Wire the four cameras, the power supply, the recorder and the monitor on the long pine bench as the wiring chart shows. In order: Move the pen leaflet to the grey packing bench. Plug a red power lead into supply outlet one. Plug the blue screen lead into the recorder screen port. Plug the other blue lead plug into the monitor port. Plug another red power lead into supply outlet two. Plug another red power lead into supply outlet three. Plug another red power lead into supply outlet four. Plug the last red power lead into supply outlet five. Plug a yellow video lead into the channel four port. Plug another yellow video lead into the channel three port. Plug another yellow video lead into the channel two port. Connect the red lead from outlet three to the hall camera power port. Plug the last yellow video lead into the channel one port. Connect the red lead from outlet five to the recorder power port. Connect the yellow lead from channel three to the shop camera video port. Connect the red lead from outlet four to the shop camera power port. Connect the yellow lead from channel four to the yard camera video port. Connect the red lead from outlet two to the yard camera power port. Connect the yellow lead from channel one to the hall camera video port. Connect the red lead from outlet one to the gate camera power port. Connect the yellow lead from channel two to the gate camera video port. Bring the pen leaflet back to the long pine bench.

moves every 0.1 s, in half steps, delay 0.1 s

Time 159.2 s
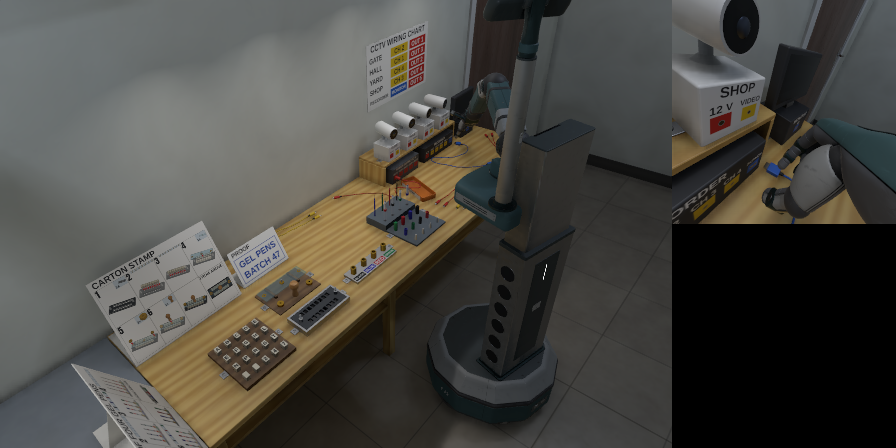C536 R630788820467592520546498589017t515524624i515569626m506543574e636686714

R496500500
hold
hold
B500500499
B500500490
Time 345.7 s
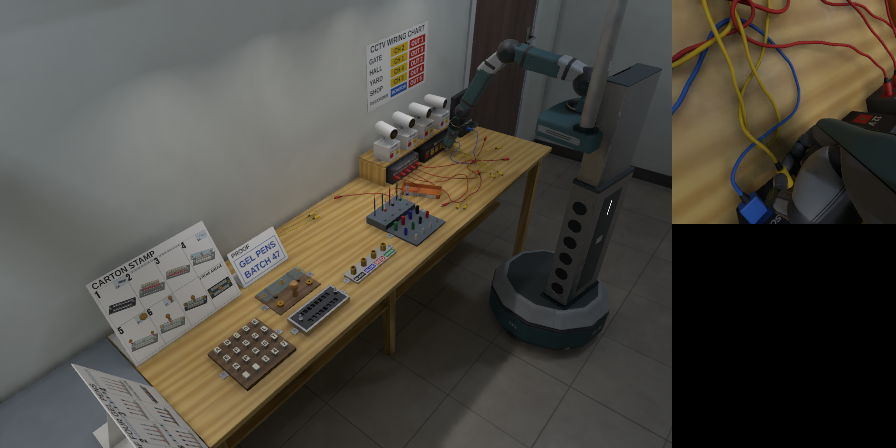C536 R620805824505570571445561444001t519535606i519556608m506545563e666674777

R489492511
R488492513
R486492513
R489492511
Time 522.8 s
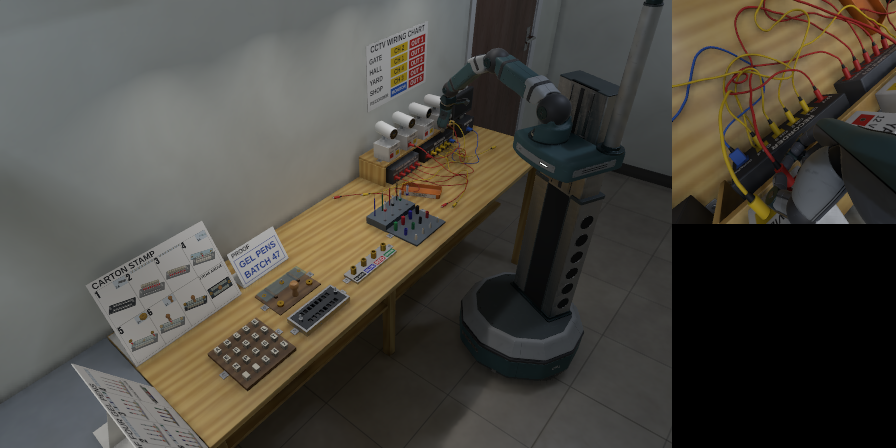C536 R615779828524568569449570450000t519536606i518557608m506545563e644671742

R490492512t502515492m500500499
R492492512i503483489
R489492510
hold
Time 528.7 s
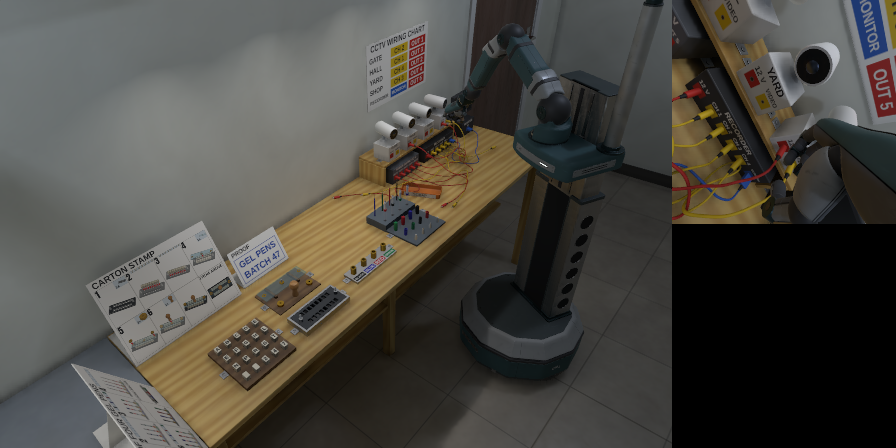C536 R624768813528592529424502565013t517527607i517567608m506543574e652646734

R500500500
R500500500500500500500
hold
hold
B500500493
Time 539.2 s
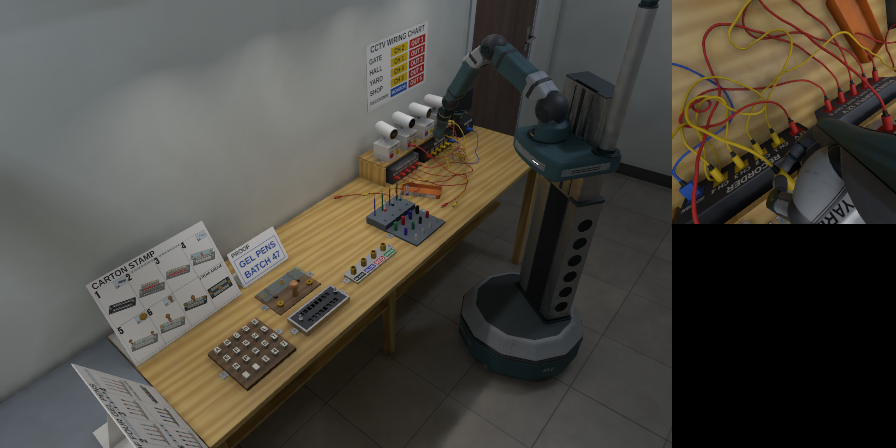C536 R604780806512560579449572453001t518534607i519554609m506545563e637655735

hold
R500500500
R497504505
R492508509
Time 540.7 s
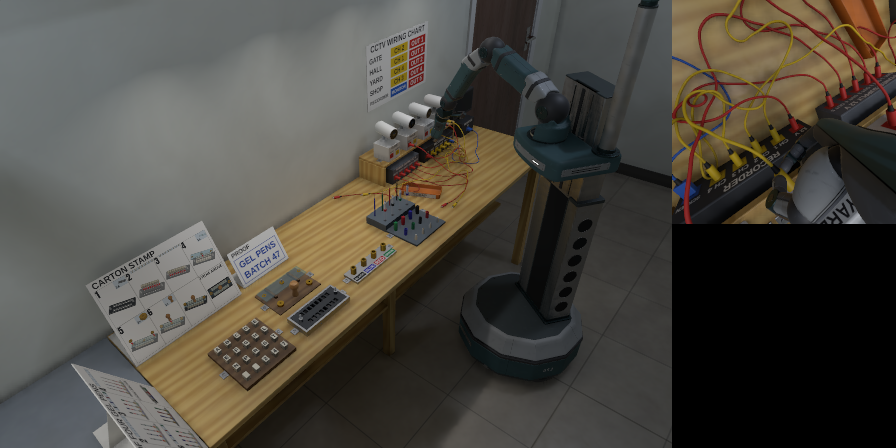C536 R602781808512560579449572453002t518533607i519554609m506545562e636658736

R494500506i502489492m500500501
R495498504
hold
Rt499506497i500489492
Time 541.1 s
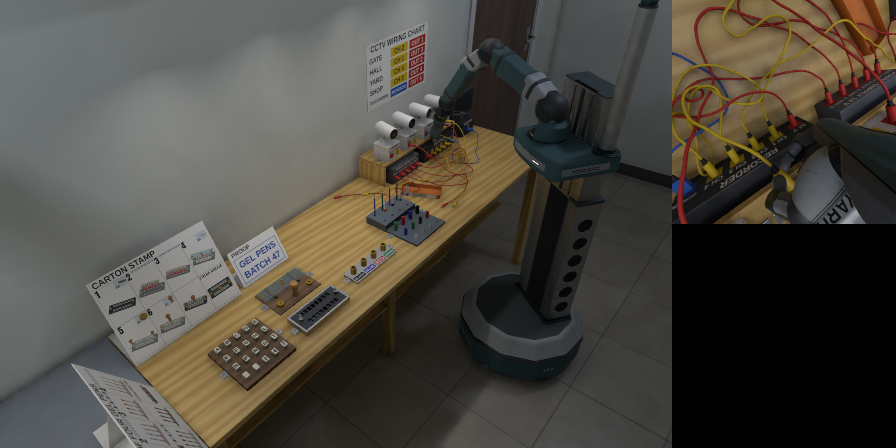C536 R600781810512560579449572452001t519533607i521554608m506545562e635659736

Rt499508496i500488492
R498500501500498500500t499509495i500487491
R498496501t499505497i501490493m500500499
R497492499t499503498i502491494
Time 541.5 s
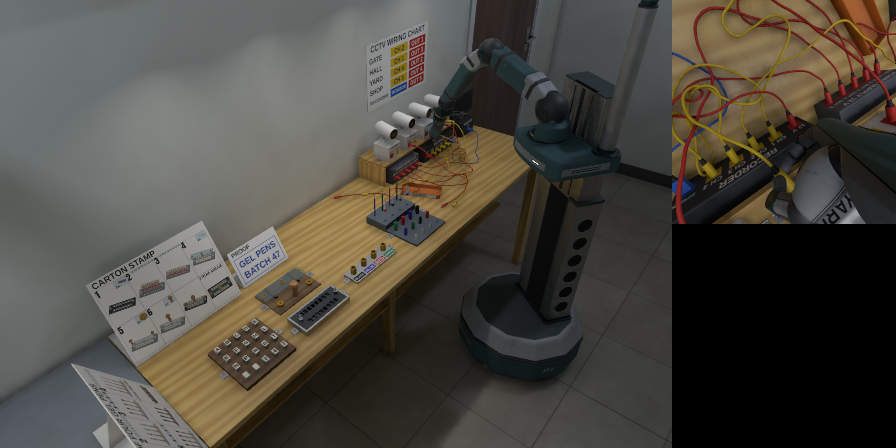C536 R600781809511560579450572452002t518533607i519554609m506545563e635659736

R495492497
R494492496500498500500t499504498
R493490498i501491493m500500501
R493490498t499505497i501490493
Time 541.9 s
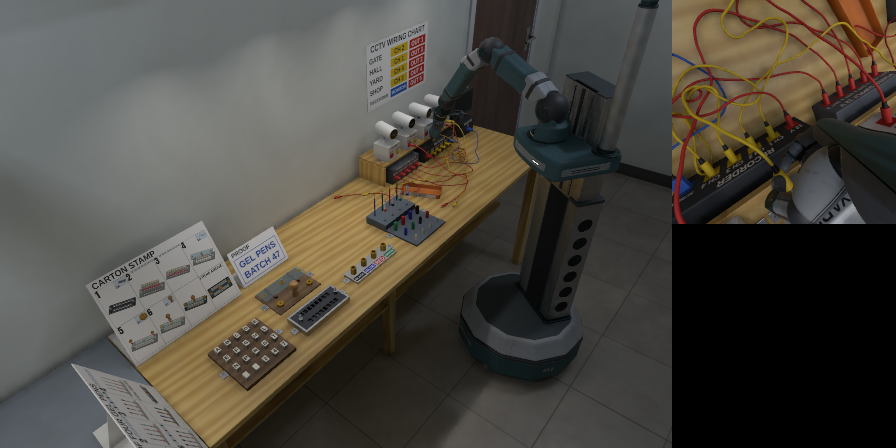C536 R600780809511560579450572452002t519533608i520554609m506545562e635658735

hold
Ri498491494
hold
hold
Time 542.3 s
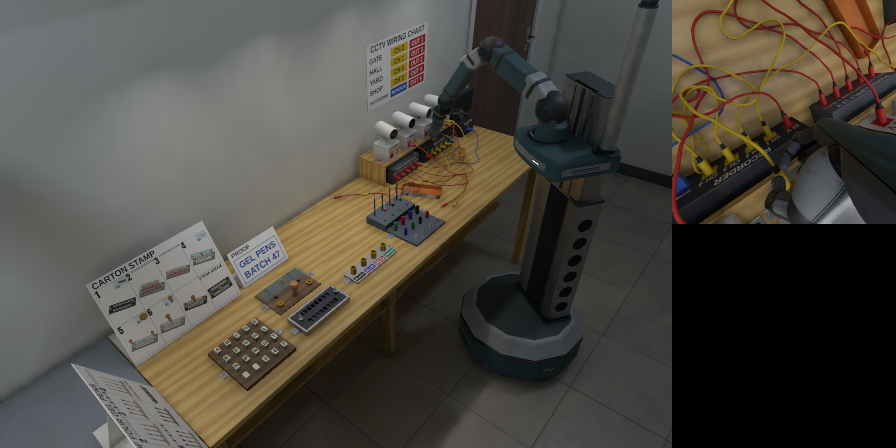C536 R599779808510560579450572452002t519532608i521554608m506545563e635657735

R495498504t499509495i500487491m500499501
R492498507t500515491i501483486
R491498509t500516491i502482486
R489498512t501516490
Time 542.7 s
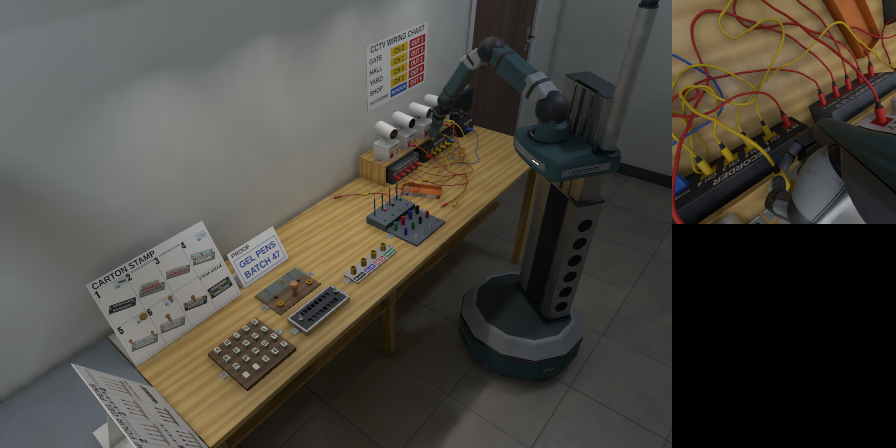C536 R598779809510560579450572452002t518532608i520554608m506545563e635658735

R489496512m500501499
R489496512
R490496514
hold
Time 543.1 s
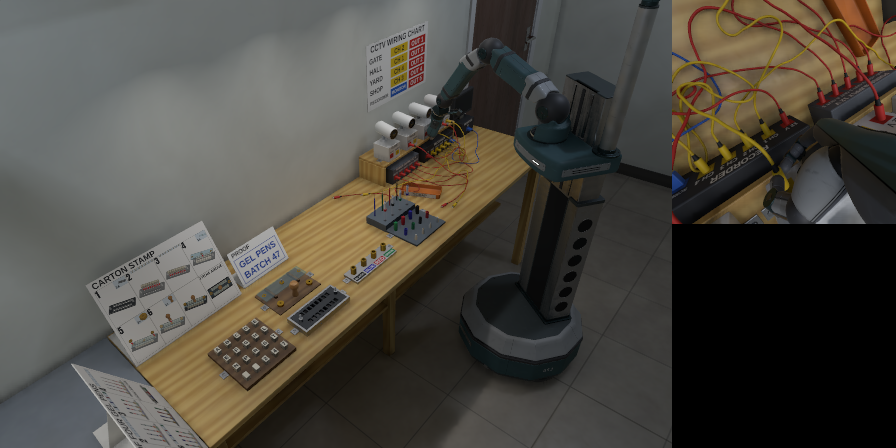C536 R597779809510561579450572451002t520532608i519554608m506545563e634659735

R492494513503498501500
R490494514
R490492516
hold
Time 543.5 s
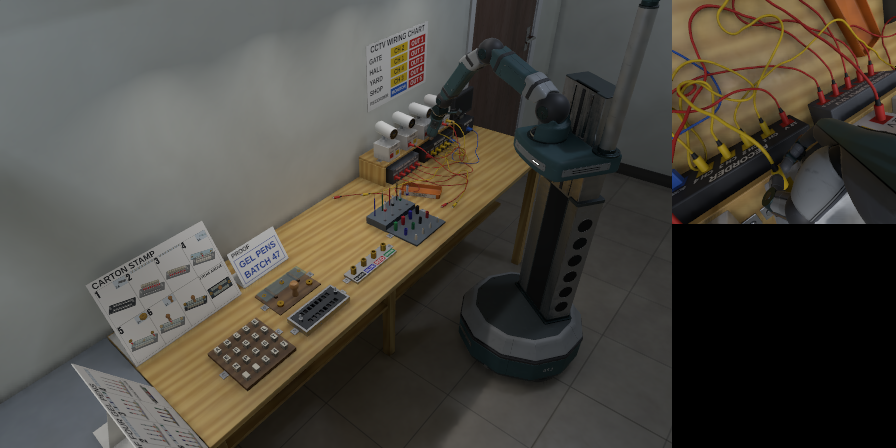C536 R597779809510560579451572451002t522532608i519554608m506545563e634659735

R492492515t496517490
R490492516
hold
Rt499518489i504483489
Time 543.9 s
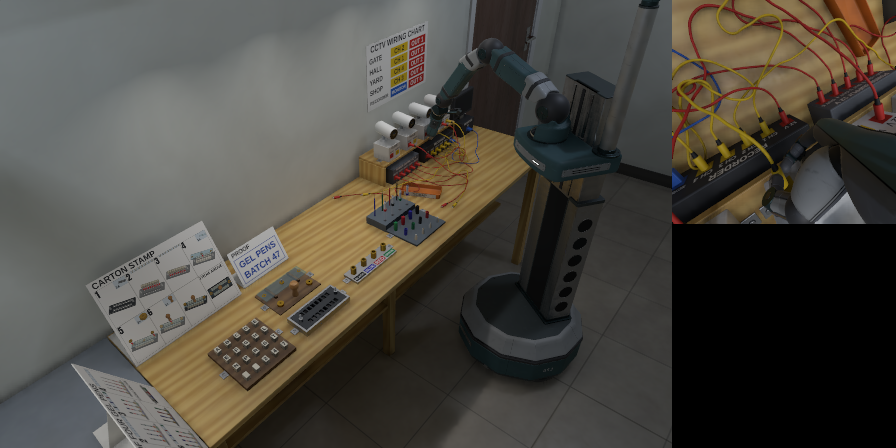C536 R596779810510560579451572451003t521532608i519554608m506545563e634659735

hold
hold
R498496507
R501498504
R504498501
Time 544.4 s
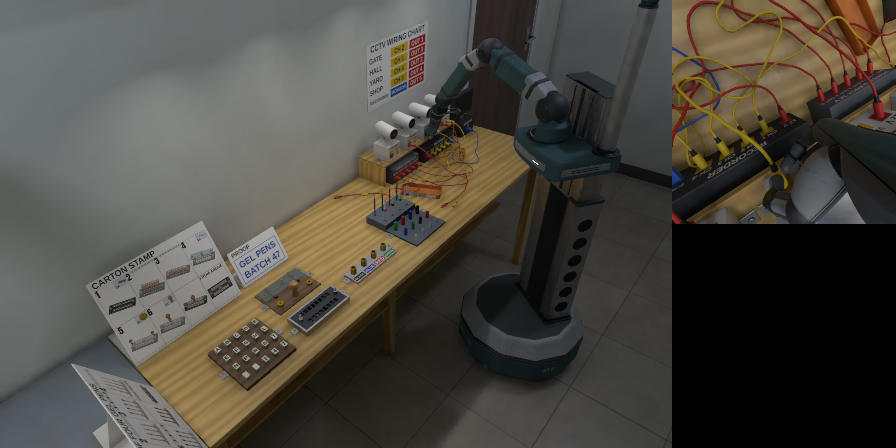C536 R596778810509560579451572451003t521532608i519554608m506545563e634659735

R506498500500502500500
hold
Ri504482487
hold
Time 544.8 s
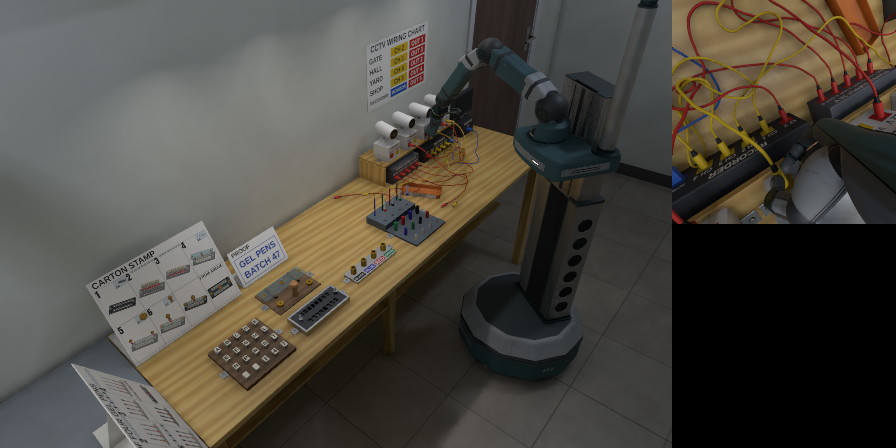C536 R596778810510560579450572451002t520533608i519555609m506545563e634659735

hold
R500500500500500500500
hold
hold
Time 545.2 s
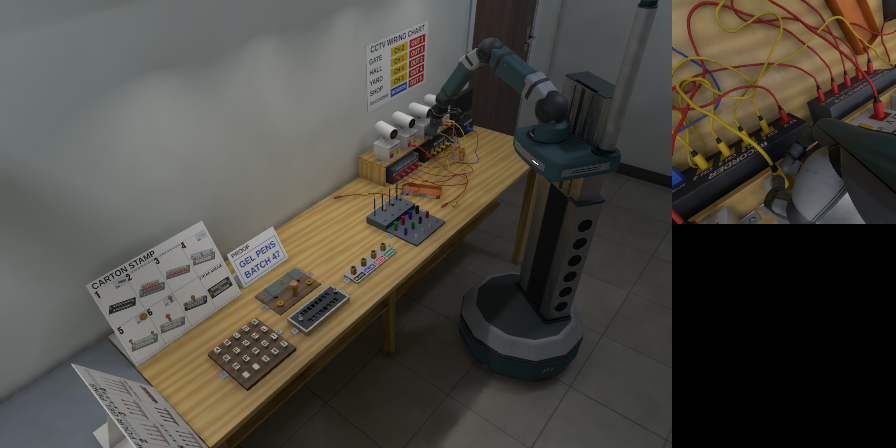C536 R596778810510560579450572451002t520533608i519555609m506545563e634659735

hold
Rt500511494i502488492
Rt500502499i500498499
Rt500498500i499502500
R502500499t500496501i499504500
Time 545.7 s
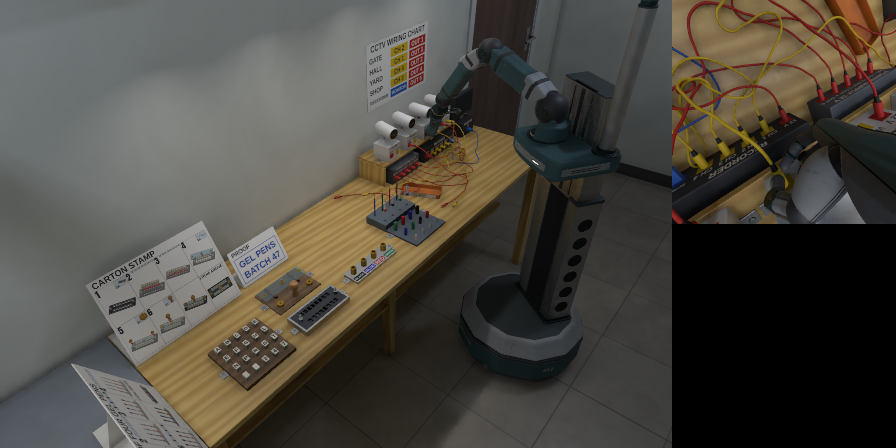C536 R597778810510560579450572451002t520533608i519555610m506545563e634659735

Rt499492500i499511499m500499502
Rt498490499i499514499m500499505
Rt498496499i499510499m500500506
Rt498500499i499504499m500500506
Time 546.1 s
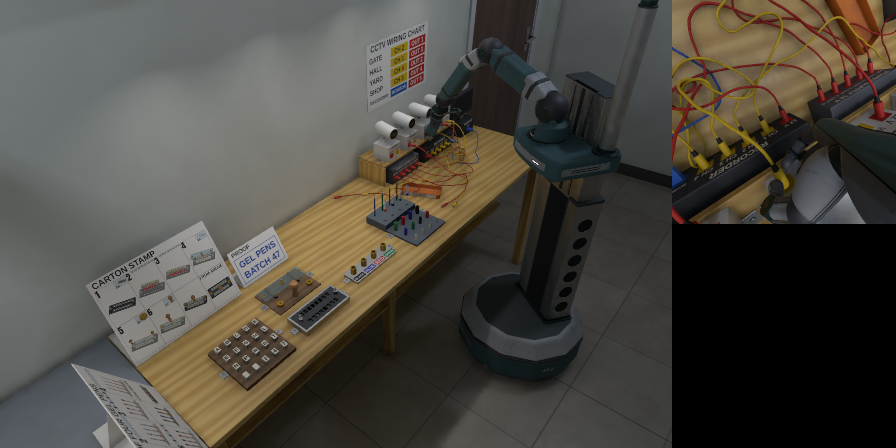C536 R597778810510560579450572451014t519525608i518564609m506544565e634659735

Rm500500506
Rm500499505
R503496495
R506486479
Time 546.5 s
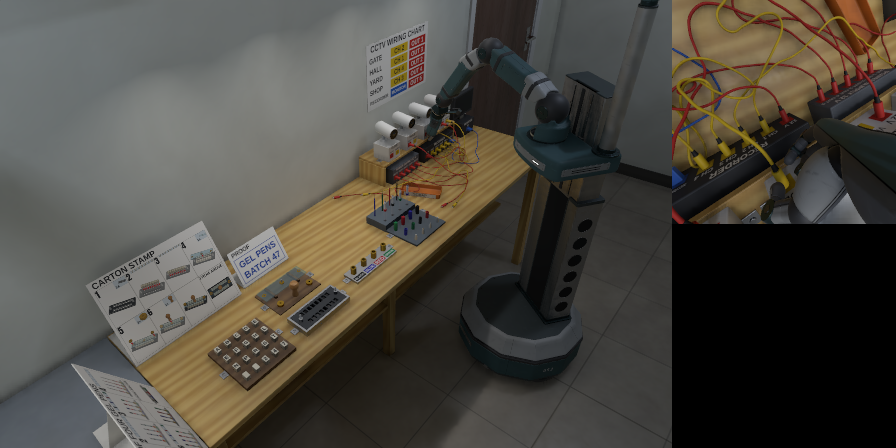C536 R597778810510560579450572451016t517525607i517569608m506544572e634659735

R515476461m500500501
R530464444496508501500
R538462443489522506500
R530474463482544510500
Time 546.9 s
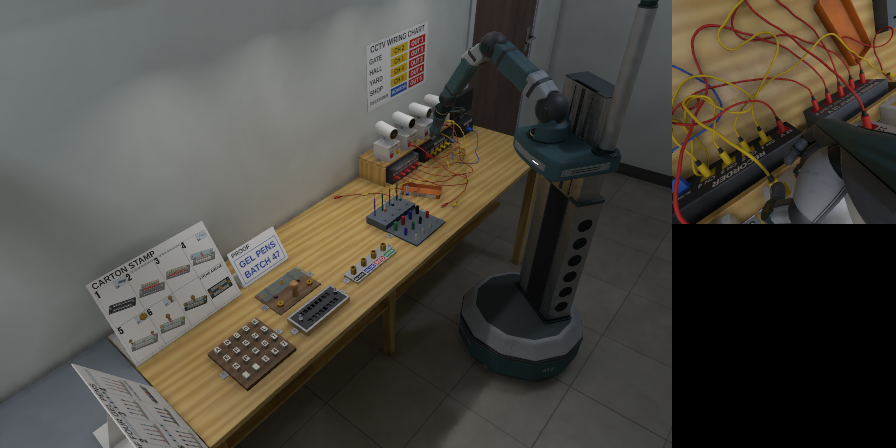C536 R600774802511561578449571452016t517525607i517569608m506544574e636650731

R517490482475562513500
R511496490472570511500
R511496494474572511500
R511496494476572510500
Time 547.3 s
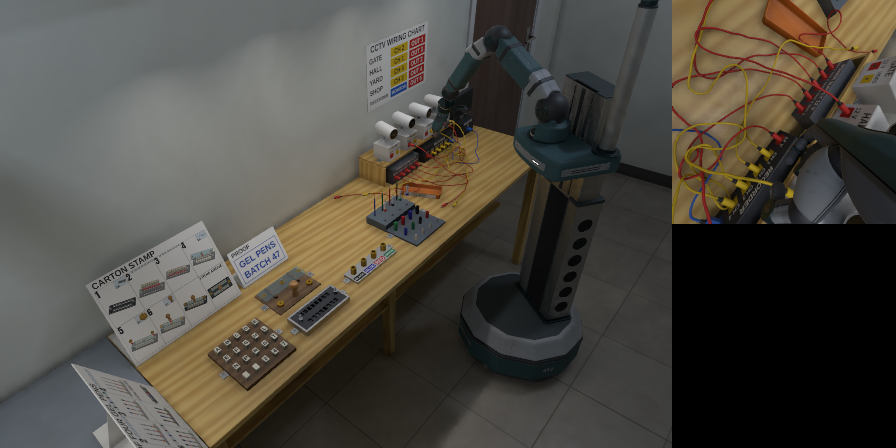C536 R606770796534574558426559467016t517525607i517569608m506544574e638646729

R508498493477572508500
R506498494479572507500
R509498495480572504500
R511500494480574503500
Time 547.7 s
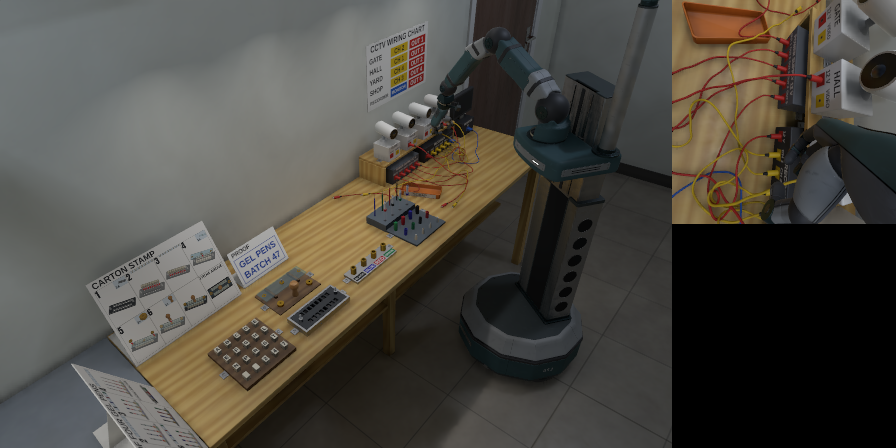C536 R609770793552584515415551507016t517525607i517569608m506544574e639649732

R509500495482574502500
R509498495484574501500
R508498493485574499500
R508500493484574497500
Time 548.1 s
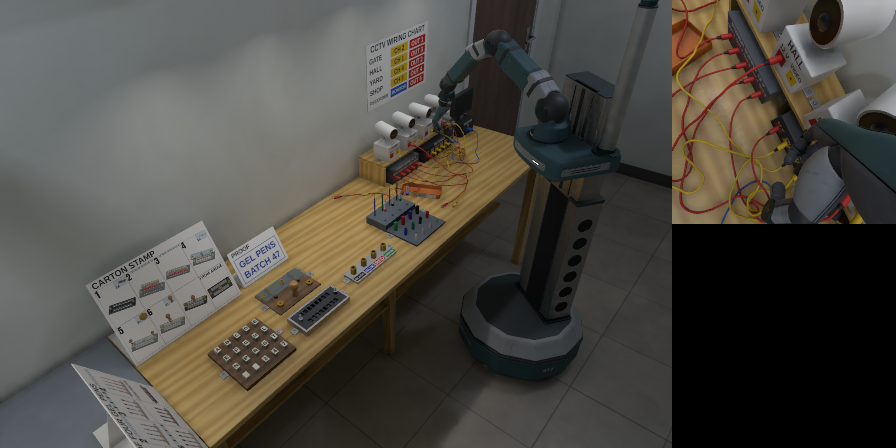C536 R611770790548584475429554545016t517525607i517569608m506544574e640652735

R511500494486574496500
R511500494487574494500
R508500491487574492500
R508500491489574491500
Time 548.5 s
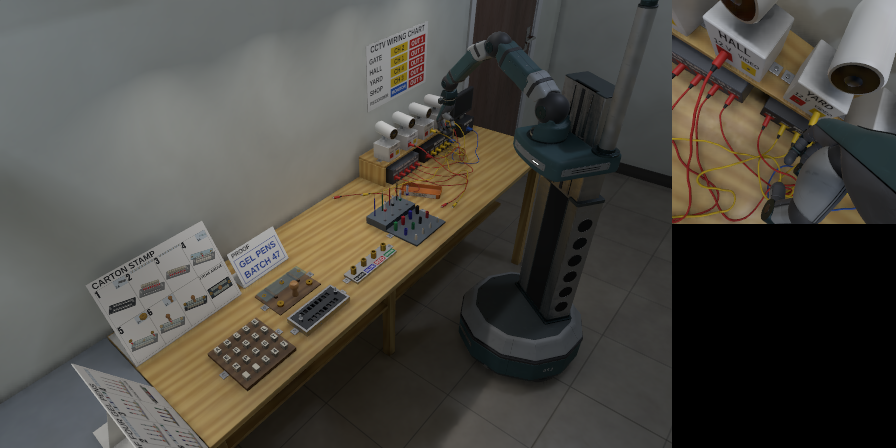C536 R612770787528578444465563570016t517525607i517569608m506544574e642655737

R508498493490574489500
R509498491489574487500
R508500491491574484500
R508500491492574482500
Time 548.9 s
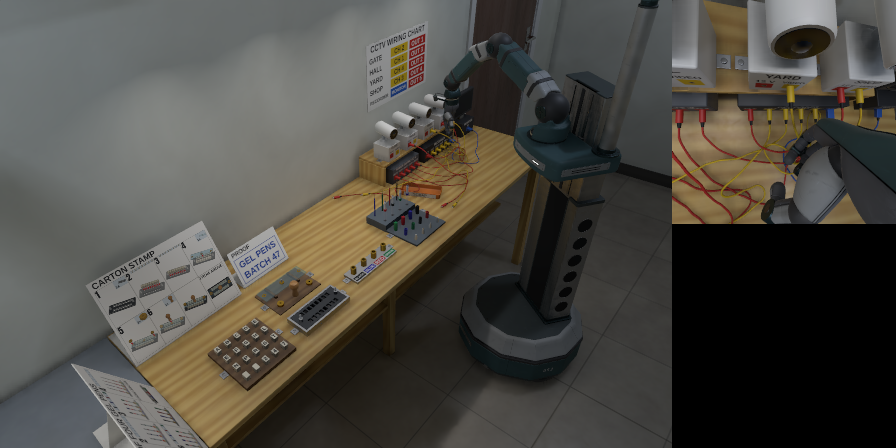C536 R613769785499572430512569571016t517525607i517569608m506544574e644656738

R506500492492572482500
R505498490493572479500
R505498490494572477500
R505498490494570475500
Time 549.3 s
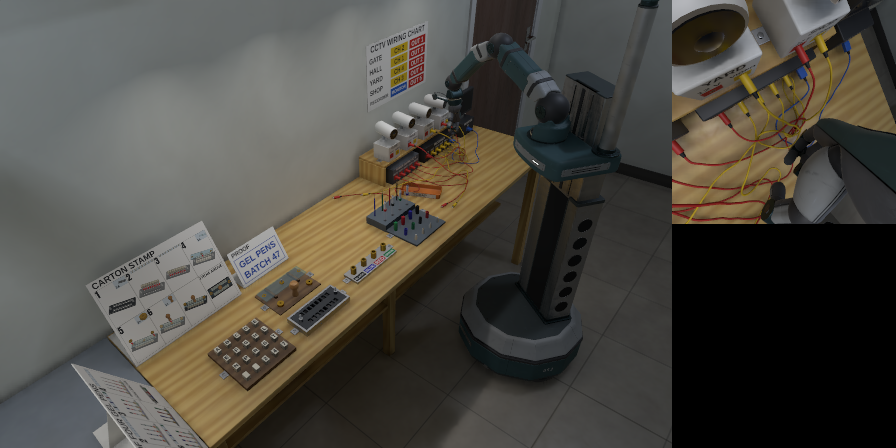C536 R613769783471570435556567548016t517525607i517569608m506544574e644656739

R505500490495570472500
R503500491496570470500
R501498491496568468500
R501498491498566467500
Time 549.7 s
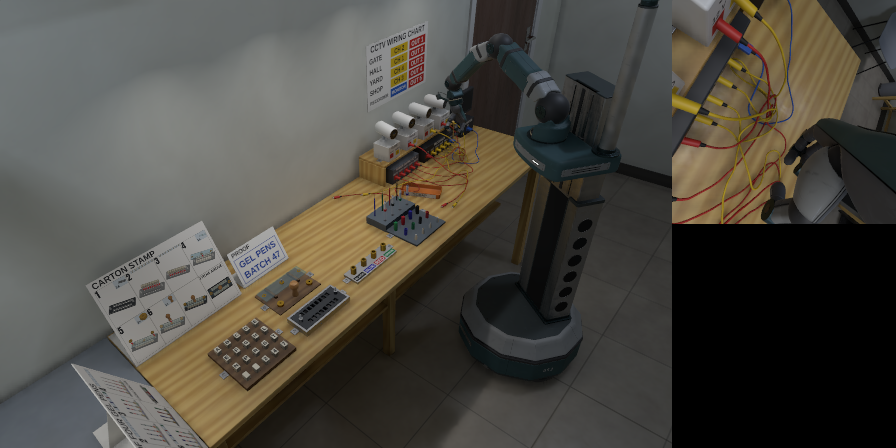C536 R614769782457575450582555513016t517525607i517569608m506544574e644656739

R502498493501556470500
R501500496501530483500
R499500498
hold
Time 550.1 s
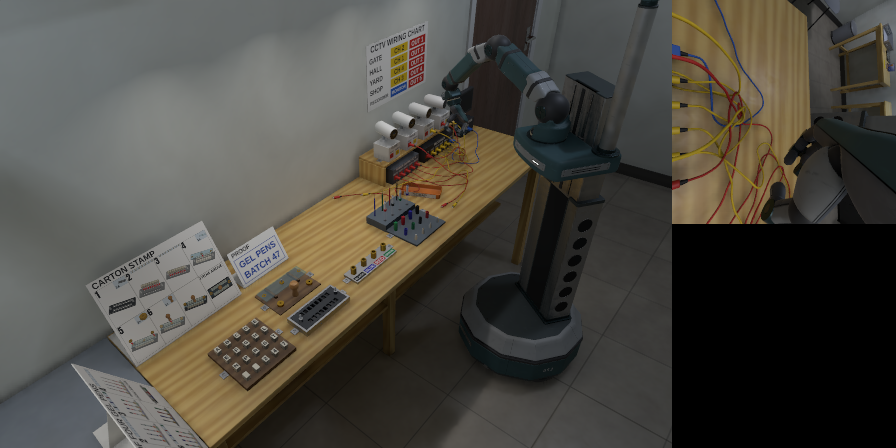C536 R615769781457584467590538479016t517525607i517569608m506544574e642658739

hold
R500500500500500500500
R500500500499502498500
R501500496499522485500
R502500493501548470500
